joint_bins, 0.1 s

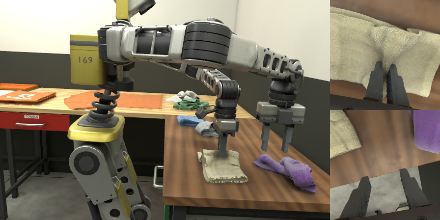R joints 92 49 -102 87 92 -80 -48, 497 -274 934, 0 0 -100, 100 -7 0, 45. L joints 75 -12 -96 69 77 -82 -97, 386 -137 858, 1 0 -100, -1 100 0, 7. Torso joints 435. Base. Camera 173 -966 1184, 2 97 -22, 100 -1 5

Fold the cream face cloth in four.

128 128 128 128 128 128 128 104 129 128 129 128 128 127 128 10 128 128 128 128
